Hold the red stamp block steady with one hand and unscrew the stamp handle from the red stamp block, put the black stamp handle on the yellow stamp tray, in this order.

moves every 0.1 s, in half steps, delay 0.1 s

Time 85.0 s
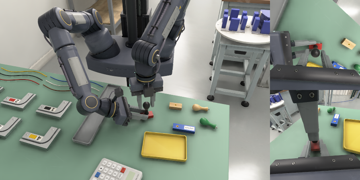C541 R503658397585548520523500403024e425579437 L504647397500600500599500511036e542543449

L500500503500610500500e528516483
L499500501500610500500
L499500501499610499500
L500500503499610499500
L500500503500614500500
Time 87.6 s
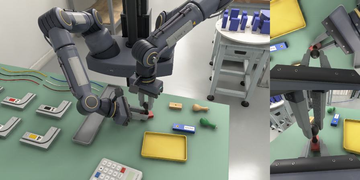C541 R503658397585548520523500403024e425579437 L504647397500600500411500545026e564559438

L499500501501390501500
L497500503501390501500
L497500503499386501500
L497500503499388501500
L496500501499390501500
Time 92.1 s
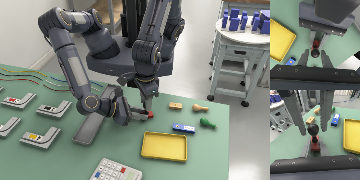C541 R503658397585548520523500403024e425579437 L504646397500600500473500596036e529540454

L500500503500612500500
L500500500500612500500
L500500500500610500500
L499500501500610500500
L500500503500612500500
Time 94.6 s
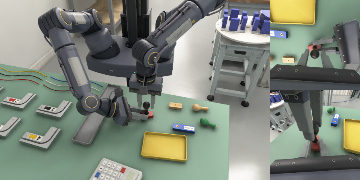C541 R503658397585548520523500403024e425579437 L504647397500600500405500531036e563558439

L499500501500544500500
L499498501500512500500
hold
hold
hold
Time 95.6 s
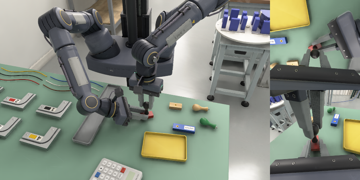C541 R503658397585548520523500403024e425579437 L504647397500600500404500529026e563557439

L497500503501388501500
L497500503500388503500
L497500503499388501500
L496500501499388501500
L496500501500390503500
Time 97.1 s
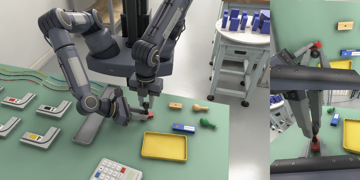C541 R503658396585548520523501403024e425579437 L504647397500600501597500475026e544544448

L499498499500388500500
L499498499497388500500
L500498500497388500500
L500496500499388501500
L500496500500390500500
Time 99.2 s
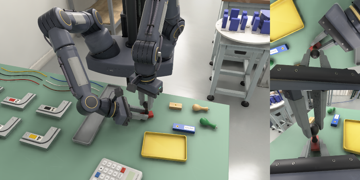C541 R503658397585548521523500403024e425579437 L504646397500600500420500560026e523539456

L500498503
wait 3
L499498501500500500510
hold
hold
L501498501
L501498501500508500500
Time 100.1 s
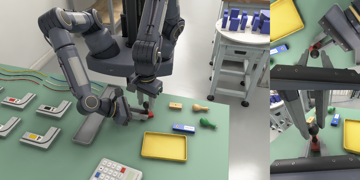C541 R503658397585548521523500403024e425579437 L504646397500600500420500560036e523539456

L501496501500548500500
L500496503500588500500
L500498503500608500500
L500500503500610500500
L500500500500612500500
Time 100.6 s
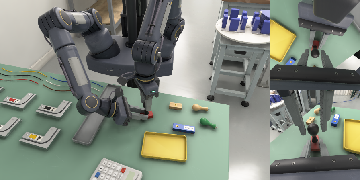C541 R503658397585548521523500403024e425579437 L504646397500600500475500597036e528540454

L499500501500612500500
L499498501500614500500
L500498503500610500500
L501500501499610501500
L500500503499612501500
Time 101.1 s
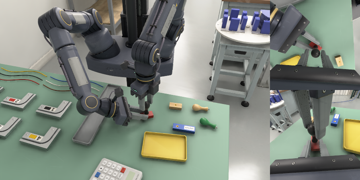C541 R503658397585548521523500403024e425579437 L504646397500600500572500570036e536541451

L500500503500614500500
L500500503499610499500
L499500501499610499500
L499500501500612500500
L500500500500612500500e530518482
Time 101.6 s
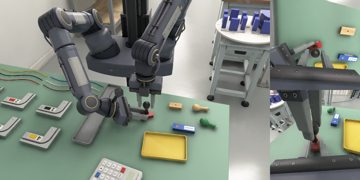C541 R503658397585548520523500403024e425579437 L504647397500600500595500470036e544543449

L501500501500610500500
L500500503500612500500
L499498501500612500500
L499498501499614499500
L500500503499610499500
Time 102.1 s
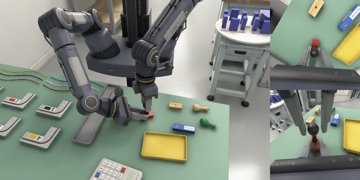C541 R503658397585548520523500403024e425579437 L504647397500600501520501402036e551548445

L500500503500610500500
L500498503500610500500
L500498503500610500500
L499500501500610500500
L499500501499612501500
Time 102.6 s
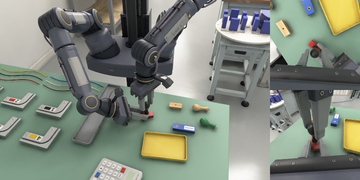C541 R503658397585548520523500403024e425579437 L504647397500600501425501434036e556551442

L499498501499614501500
L501498501500614500500e524526484
L501498501499612499500
L499498501500612500500
L499498501500602500464
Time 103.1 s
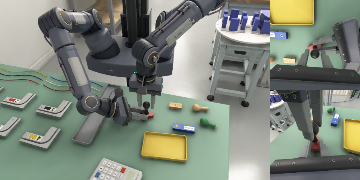C541 R503658397585548520523500403024e425579437 L504647397500600500406500534036e563557439

L499500501499564501500
hold
L500500503500504500500
hold
hold
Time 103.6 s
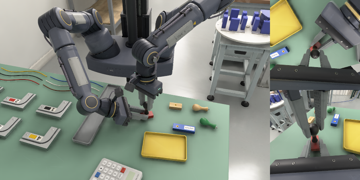C541 R503658397585548520523500403024e425579437 L504647397500600500426500568026e565560438

L500498503500490500500
L500498503500452500500
L500500503501412499500
L500500503501390499500
L500500503500386500500e482484507
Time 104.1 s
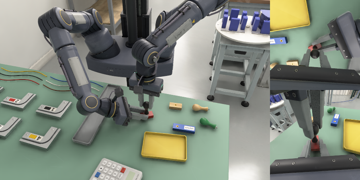C541 R503658397585548520523500403024e425579437 L504647397500600500404500528026e563558439

L497500503500390500500
L497500503501388501500
L497500503501388501500
L497500503499390501500
L496500501499388501500
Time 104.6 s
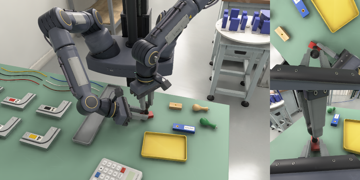C541 R503658397585548520523500403024e425579437 L505647397501600501429501430026e558552442

L496500501500388500500
L496500501499390501500
L496500501499388501500
L494500500499388501500
L496500499499390501500
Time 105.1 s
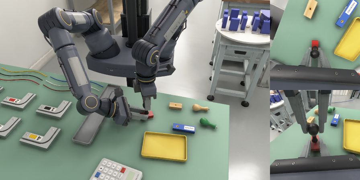C541 R503658397585548520523500403024e425579437 L505647397500600501526501403026e551548445

L496500499499386501500e480492506
L496500499499388501500
L496500499499388501500
L497500500499388501500
L499500499499388501500
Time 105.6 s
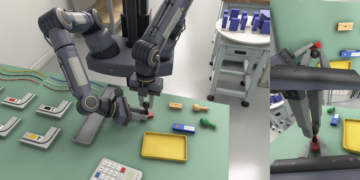C541 R503658397585548520523501403024e425579437 L504647397500600501597500477026e545544448

L499500499500390500500
L499498499500390500500
L499498499497386500500
L499498499497388500500
L501496499499388501500
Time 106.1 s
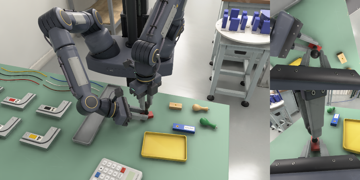C541 R503658396585548520523500403024e425579437 L504647397500600500568499573026e537542451

L501496499499388501500
L500496500497388500500e475496509
L500494500499388499500
L500494500499386499500
L500494500499390499500
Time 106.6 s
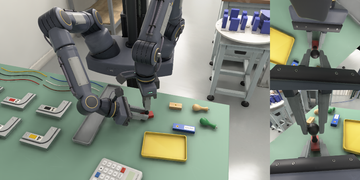C541 R504658397585548520523500403024e425579437 L504646397500600501469499595026e530540454

L499496501499396499500
L500498503500436500500
L500500503500478500500
hold
hold
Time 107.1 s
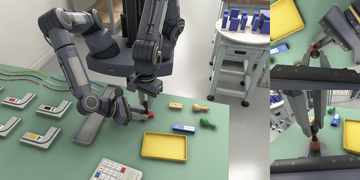C541 R503658397585548520523500403024e425579437 L504646397500600500420500560026e523539456

L500490503
R499498501499500501522 L501482501
L501472499
L501464493499502501500
R501500501 L504456476496510510500
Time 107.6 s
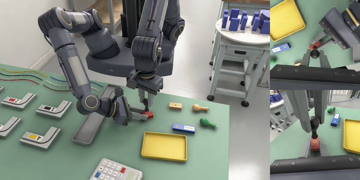C541 R503658397585549520523500403024e425579437 L504641396500600500420500560026e524538458

R501498501 L511454458490520518500
R496496501 L517466441487524521500
R487490499 L518480431486524523500
R476484496 L520494426486524523500
R467478493 L518502428485522521500
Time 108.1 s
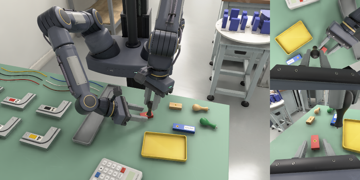C541 R501657396585549520523500403046e424578438 L508633382482598492434494575026e534539455

R458474492499500507500 L520510429485522521500
R453468490497500517506 L518516431483522520500
R453466493494500525500 L517526438480522520500
R452466492492500531515 L515534445480520520500
R453466490492500534500 L510534459484516516500
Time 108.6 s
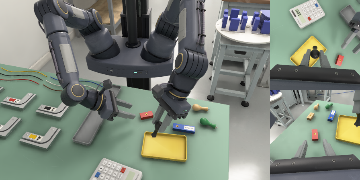C541 R489649393577561518523500403046e423569443 L513638362461591484453495588026e543548443

R453464490492500534517 L506532472486512511500
R455464492493498533500 L503524486490508507500
R459464493493498533505 L501514496494506506500
R465466493494500528500 L499506499
R473472496494500523500
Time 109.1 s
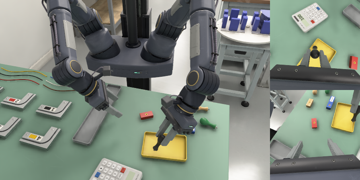C541 R477640390554583513523500403075e429557451 L515645356452585480461500592026e550555436

R480482497496500516500
R489488500497500508500
hold
R497498503499500501503
R497500503500500500500
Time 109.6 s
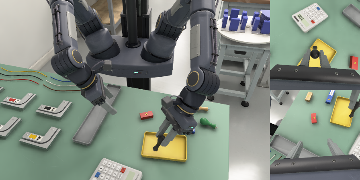C541 R474636390546588511523500403075e432553454 L514645356452585480461500592026e550556436

R499498501
hold
hold
hold
L500506503500500500507
L500512503
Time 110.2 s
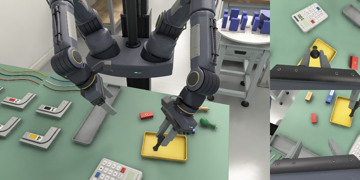C541 R474636390546588511523500403078e432553454 L514645356452585480461500592026e550556436

L503518503
L509522506
L514522508
L518518510
L520516511500500500507
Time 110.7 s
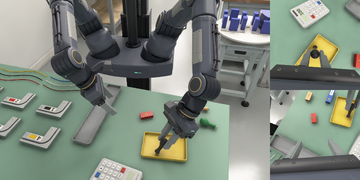C541 R474636390546588511523500403078e432553454 L517651357451585480461500592027e552558435

L520518511
L518518510
L516520510
L514518508
L509514506
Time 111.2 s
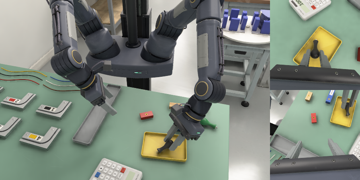C541 R474636390546588511523500403078e432553454 L522657360451585480461500592027e555559434

L506510503
L503504503
hold
hold
hold
L500500503499500499510
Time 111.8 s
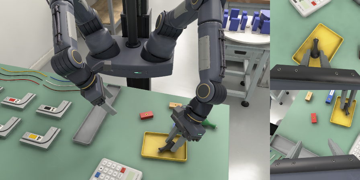C541 R474636390546588511523500403078e432553454 L523659360451585480461500592027e556560434

hold
L499498501500500500500
hold
L499498501
hold
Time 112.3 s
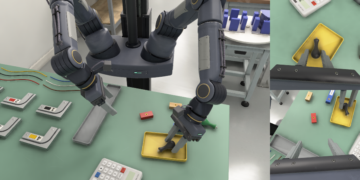C541 R474636390546588511523500403078e432553454 L523659360452585480461500592037e556560434

L500494503
L501484504
L506468506501500499503
L513450507501500496500
L521434510503500492523
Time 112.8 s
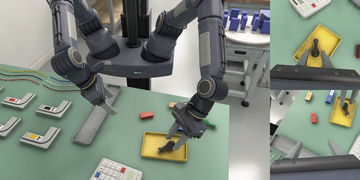C541 R474636390546588511523500403078e432553454 L524654361452586480461500592037e556558435

L527424515504500490500
L530428515504500490526
L527442513504500490500
L520458511504500493504
L513472507501500496500
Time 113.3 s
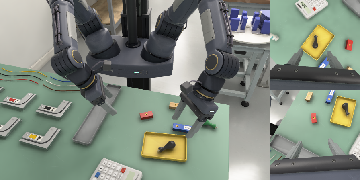C541 R474636390546588511523500403078e432553454 L532637364460590483461500592077e554549444

L507486504
hold
hold
hold
hold
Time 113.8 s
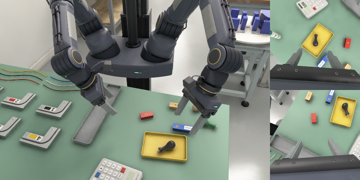C541 R474636390546588511523500403078e432553454 L533634364461590483461500592077e554548446

hold
hold
hold
hold
hold
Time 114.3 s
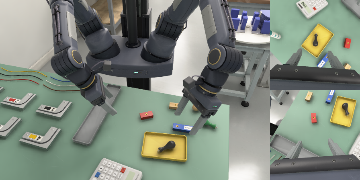C541 R474636390546588511523500403078e432553454 L533634364461590483461500592077e554548445

done
